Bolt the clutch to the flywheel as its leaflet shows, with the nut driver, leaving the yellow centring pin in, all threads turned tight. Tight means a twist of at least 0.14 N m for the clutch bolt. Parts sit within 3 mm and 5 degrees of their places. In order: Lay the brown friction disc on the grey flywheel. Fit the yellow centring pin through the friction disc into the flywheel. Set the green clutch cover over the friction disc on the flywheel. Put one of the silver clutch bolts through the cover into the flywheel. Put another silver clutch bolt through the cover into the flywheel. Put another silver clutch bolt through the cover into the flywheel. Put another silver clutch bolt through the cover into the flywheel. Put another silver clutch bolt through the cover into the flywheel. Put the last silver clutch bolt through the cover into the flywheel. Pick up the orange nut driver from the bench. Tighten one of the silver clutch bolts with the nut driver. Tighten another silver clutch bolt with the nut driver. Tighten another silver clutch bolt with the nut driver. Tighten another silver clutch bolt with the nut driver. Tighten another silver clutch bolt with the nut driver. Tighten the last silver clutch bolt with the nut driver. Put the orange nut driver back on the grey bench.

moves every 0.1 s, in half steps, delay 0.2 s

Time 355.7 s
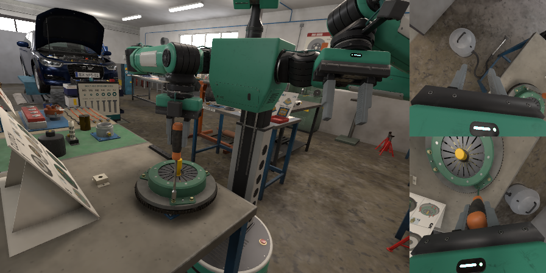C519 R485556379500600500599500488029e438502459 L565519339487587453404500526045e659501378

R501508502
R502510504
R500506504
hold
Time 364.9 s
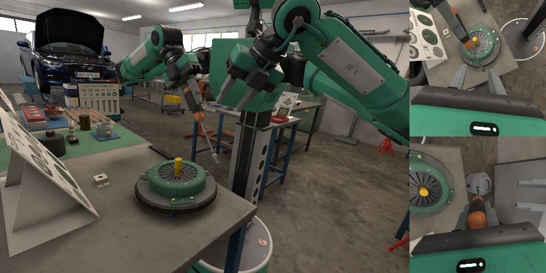C519 R496531391546580461562440450029e419516483 L514523373462581545592526529045e618520361

L483496515523472487500
L483496515522472485500
L483498515522474485500
L483498515522476485500
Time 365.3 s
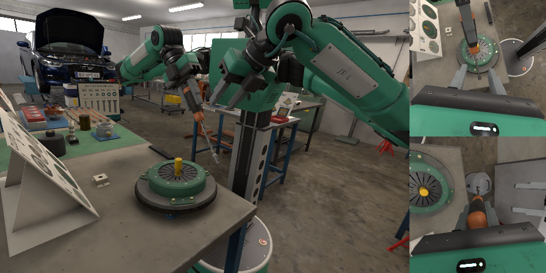C519 R496531391546580461562440450029e419516483 L511522376461577551585509551045e615521361

L484498514520476486500
L486498513518478487500
L490498511514486491500
L494498507508492494500
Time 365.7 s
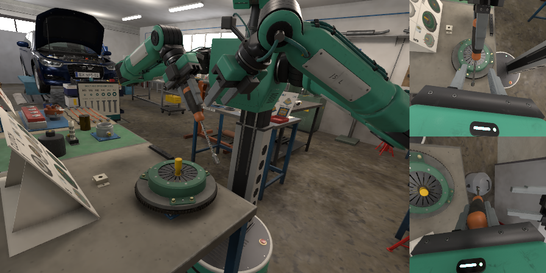C519 R496531391546580461562440450029e419516483 L508523377460573555577494564045e613522361

L498498505
L500496504500498500500
hold
L499498503500500500500
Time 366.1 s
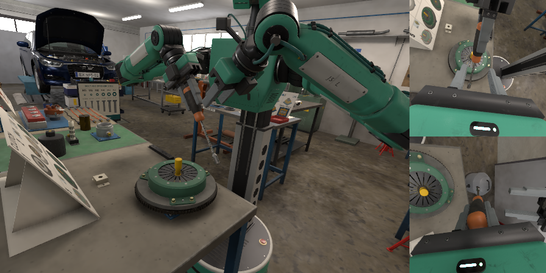C519 R496531391546580461562440450029e419516483 L507522378460572556574489567045e613522361

hold
L498502505
L491516519
L481532535
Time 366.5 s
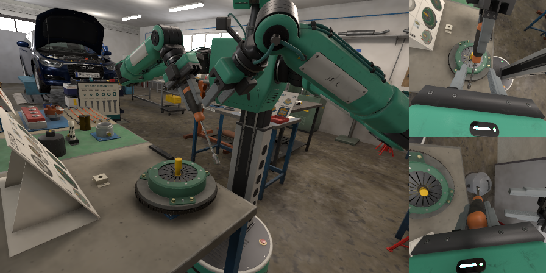C519 R496531391546580461562440450029e419516483 L507523378460572556574489567045e613522361

L474542543
L474542543
L477536537
L485528529
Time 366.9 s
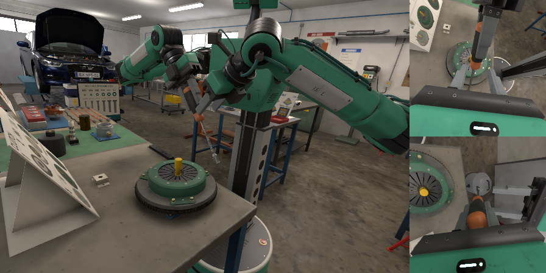C519 R496531391546580461562440450029e419516483 L502531386460572556574489567045e610526362

L491514518
L497502508
hold
L502498504500500500460
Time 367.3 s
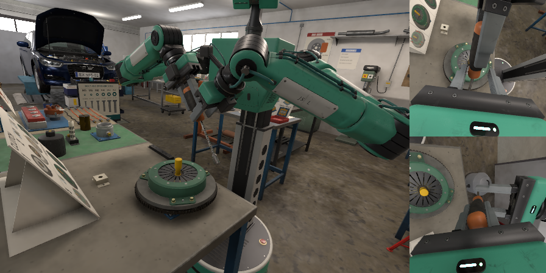C519 R496531391546580461562440450029e419516483 L499535389460572556574489567045e609529362

L501498502500500500460
L501498506500500500466
L501496506
hold
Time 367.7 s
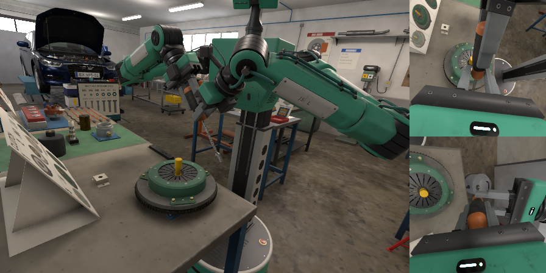C519 R496530391547579461562439450029e419517483 L499535389459572556573489567027e609529362

L503496505
hold
hold
R496500500499502503521
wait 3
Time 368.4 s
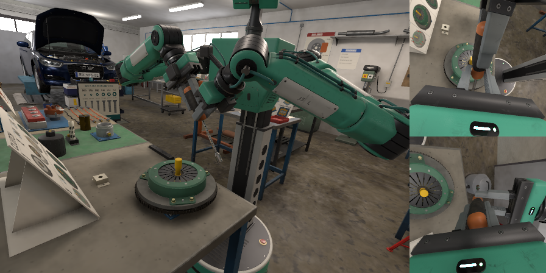C519 R496531391546580461562440450049e419516483 L499535389459572556573489567027e609529362

hold
hold
R495488509
R486474517
R480462523
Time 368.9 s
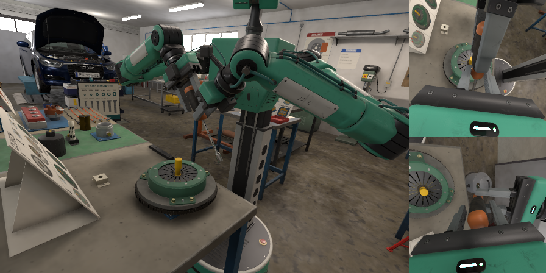C519 R495530391546580461562440450050e419516483 L499535389459572556574489567027e609529362

R476456524
R476456524
R476456524
R480460523502504499500 L499502503498502501500
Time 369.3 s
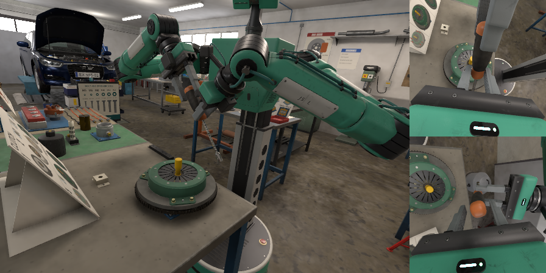C519 R490521396546580460562440450050e416512487 L499535389459572556574489567027e609529362

R481468520505510497500 L496506502495506504500
R483478517509516496500 L494512501490512507500
R487484515511520495500 L488520499484518512500
R489490514513522494500 L486526498480522514500
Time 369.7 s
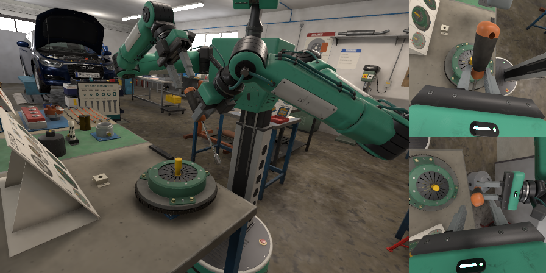C519 R486515399544580460557441443050e413508490 L499537389460573555577494564027e608529362

R487492515513522494500 L486528498478524515500
R485494516511524495500 L486530498478526515500
R484494518511526495500 L486530498478528515500
R481498522515528493496 L486530498478528515500
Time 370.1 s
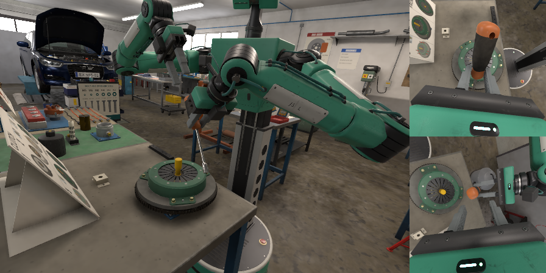C519 R483513402541582460544444429050e412505492 L495544388461577551587512548027e605532363

R480500523515532493500 L486530498478526515500
R480502523515534493500 L488530499480526514500e487504500
R480502523515534493500 L489532501479528512500
R480504523514534491500 L491530500479526512500
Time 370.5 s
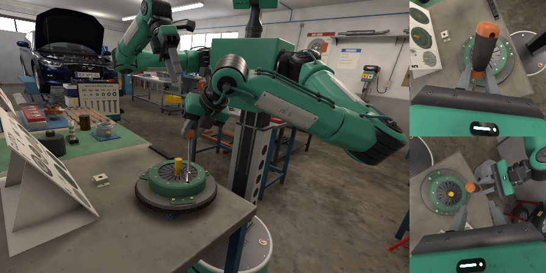C519 R478513407535585461519452414046e410503496 L492552387463581546593529523027e602534363

R481506522514534491500 L492528502481526511500
R481506522513534494500 L492526502481526511500
R481506520513534494500 L489526501483524510500
R481506520512534492500 L487524495483524510500
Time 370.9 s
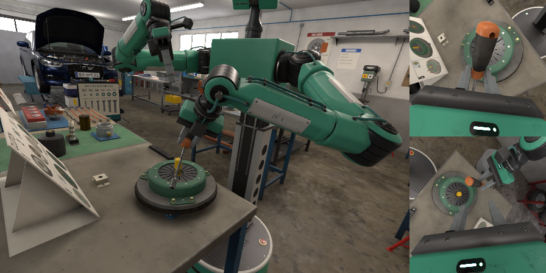C519 R474515410531587461497460408046e408502500 L490558387465584541592538502027e600535364

R480508523512536492500 L485524492480528509500
R480508523510536493500 L482524491478530510500
R481508522510534493500 L481524491478530510500
R481508522510534493500 L480524490480530509500
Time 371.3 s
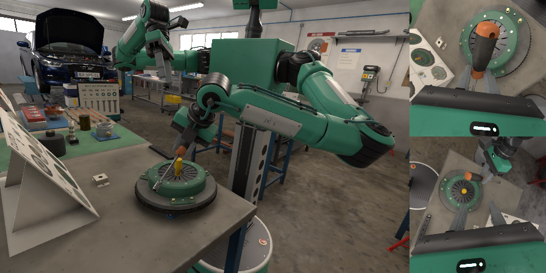C519 R470517414525589461470469410046e406502505 L486564385466587536587543477027e596536364

R481508520508536494500 L480524490480530509500
R481508520508536494500 L480524490480530509500
R481508522508536494500 L480522490479530507500
R481508522507536492500 L480522490481530507500
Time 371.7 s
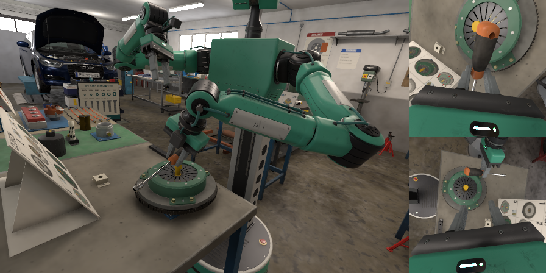C519 R465519419519590461443478421046e405501510 L481570382468590530574543449027e591537365

R481508522506536493500 L479520488481532507500
R481508522506536493500 L479522488481532507500
R481506520506536493500 L479522488481530507500
R483506521506536493500 L479522488481532507500
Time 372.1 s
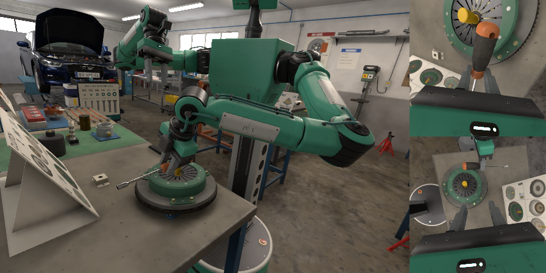C519 R460521423513591461422485439046e403502515 L476576379470592524557537427027e586537365

R481506522506536495500 L480522490480532505500
R481506520504538494500 L482522489480532505500
R481506520502536495500 L481522487482532504500e474490501
R481506522504536494500 L481522487482532504500
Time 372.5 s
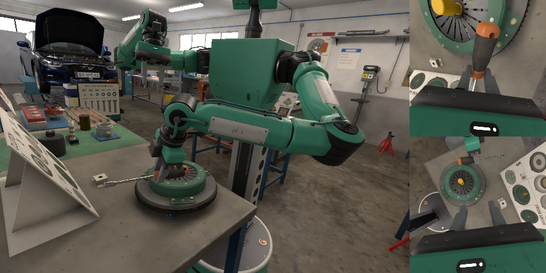C519 R456523427508592462409491459046e402502519 L472580376472594518539529412027e581537366

R481504522504536494500 L482522489482532504500
R481504522502538495500 L482522489483532501500
R481504522499538494500 L481522487483532501500
R481504520499536494500 L482522489483534501500
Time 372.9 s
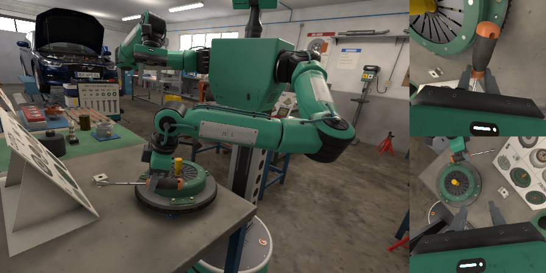C519 R452524432501593463401496486046e402502524 L467586373474596513515517403027e575536366

R481504520502536495500 L482524491483534501500
R483504521501538493500 L482522489483532501500
R483506521499538494500 L482524489483532501500
R481506520497536495500 L483524488482534499500
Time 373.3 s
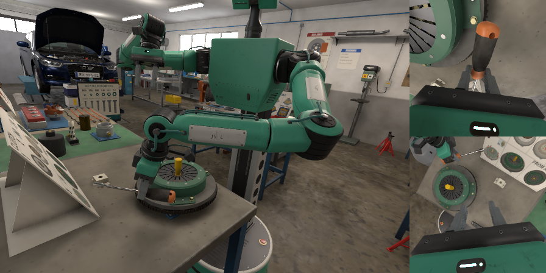C519 R447525436496593464401501514046e401502529 L463591371476597507490504401027e569535368

R481504522497536495500 L485524492484534499500
R481504522497538495500 L486526489484534499500
R481506520497538495500 L487528491484534499500
R482506519496536495500 L490526492484532499500
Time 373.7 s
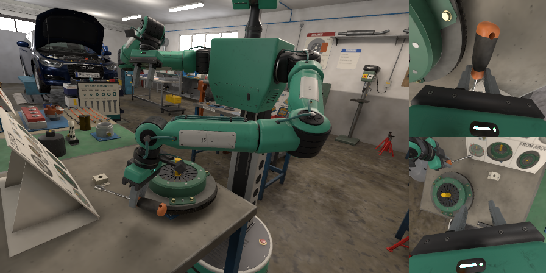C519 R443527440490593464409506541046e401503534 L459598368478598500464492407027e564535370

R483506521496536495500 L495526494486528498500
R483506521496536495500 L497522497490522498500
R482506519496536495500 L501522497493514499500e487500506
R482506519493536494500 L502520499496506500500
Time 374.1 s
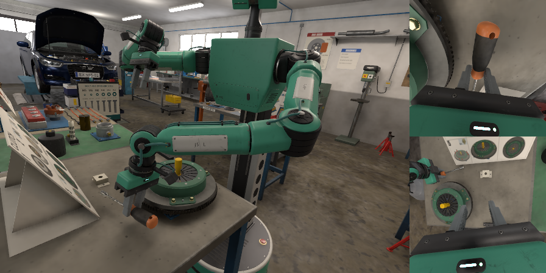C519 R438529445483592465427512567046e401504539 L456604366480598495444484419027e560536371

R483506521493538494500 L503522501
R483506521493538494500 L503522503
R482506519493536494500 L503516501
R484506518492534497500 L501508502
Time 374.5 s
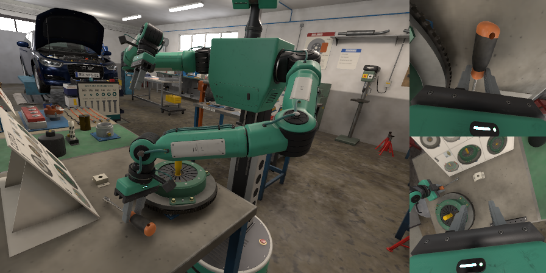C519 R434531449478591466446518582046e401505544 L456609366480598493443483420027e559537372

R486504517492530497500 L503502501
R491504513494524496500e501500513
R495502509497516497500e500496509
R498500505497508499500
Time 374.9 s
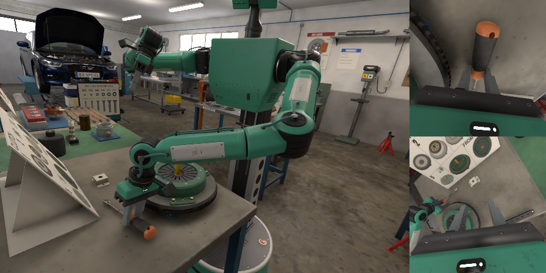C519 R430532452473590466466524591046e402506548 L456611367480598494443483420027e559538373

R501498502
hold
L503498501
L503498501500502500500
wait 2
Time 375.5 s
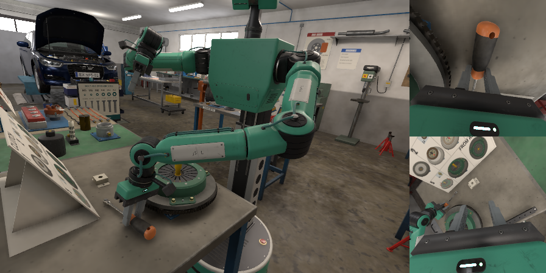C519 R430532453472590466470525592046e402505549 L456611366480598494443483420027e559538373

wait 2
R505498497 L505498497
hold
R506498499
hold
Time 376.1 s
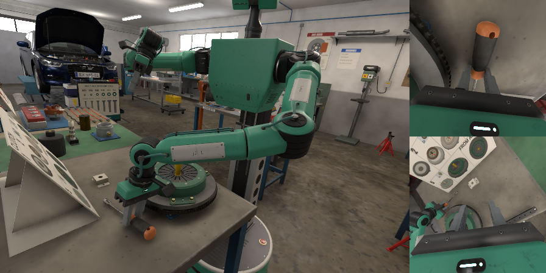C519 R430532452472590466470525592046e402505549 L457611366480598494442483420027e560538373

hold
L503498501500500500515
hold
hold
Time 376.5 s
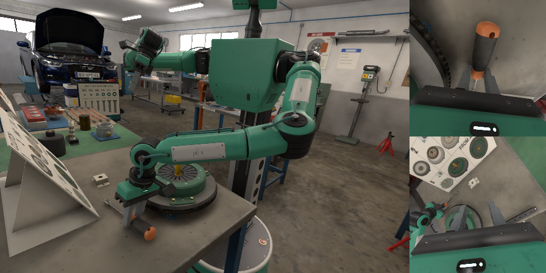C519 R430532452472590466470525592046e402505549 L457611366480598494442483420028e560538373

hold
hold
L504482500
L510464502
L512450501498504501500
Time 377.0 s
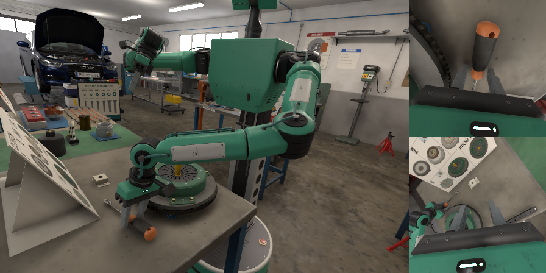C519 R430532452472590466470525592046e402505549 L457610366480598494442483420042e560538372

L515446500496508500500
L517450490495514498500
L523458478493518499500e516470482
L537468474491522500500
